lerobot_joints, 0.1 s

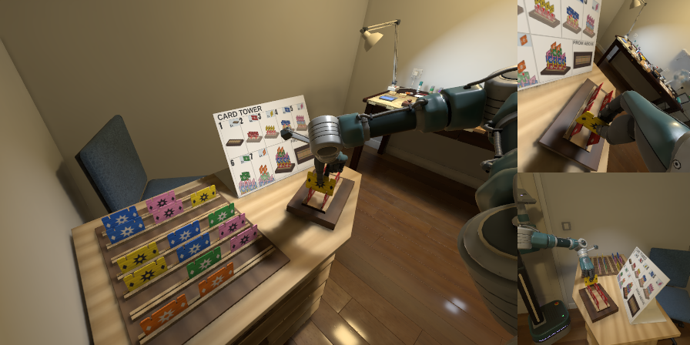R joints 51 111 -70 119 57 -87 118, 274 -579 133, -2 -5 -100, -18 -98 5, 0, tips 15 40 124, 24 52 125, 6 52 125, -10 42 56, -22 41 51. Torso joints 664. Base. Camera 253 30 544, 29 -78 -56, -93 -36 2
{"j1.pos": 51.1, "j2.pos": 111.2, "j3.pos": -69.5, "j4.pos": 118.9, "j5.pos": 56.6, "j6.pos": -86.6, "j7.pos": 117.7, "grip.pos": 0, "thumb_x.pos": 15.1, "thumb_y.pos": 40.0, "thumb_z.pos": 124.2, "index_x.pos": 24.1, "index_y.pos": 52.4, "index_z.pos": 125.3, "middle_x.pos": 6.2, "middle_y.pos": 52.5, "middle_z.pos": 125.3, "ring_x.pos": -9.7, "ring_y.pos": 41.9, "ring_z.pos": 56.0, "little_x.pos": -21.8, "little_y.pos": 41.3, "little_z.pos": 50.9, "t1.pos": 663.7, "forward.pos": 0.0, "left.pos": 0.0, "turn_left.pos": 0.0}

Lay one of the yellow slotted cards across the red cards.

{"j1.pos": 50.8, "j2.pos": 110.9, "j3.pos": -70.0, "j4.pos": 118.8, "j5.pos": 56.2, "j6.pos": -86.2, "j7.pos": 118.3, "grip.pos": 0, "thumb_x.pos": 16.3, "thumb_y.pos": 51.4, "thumb_z.pos": 120.1, "index_x.pos": 22.7, "index_y.pos": 47.3, "index_z.pos": 123.1, "middle_x.pos": 6.0, "middle_y.pos": 47.0, "middle_z.pos": 122.8, "ring_x.pos": -9.9, "ring_y.pos": 41.8, "ring_z.pos": 56.5, "little_x.pos": -21.3, "little_y.pos": 40.9, "little_z.pos": 51.6, "t1.pos": 663.7, "forward.pos": 0.0, "left.pos": -0.1, "turn_left.pos": 0.0}
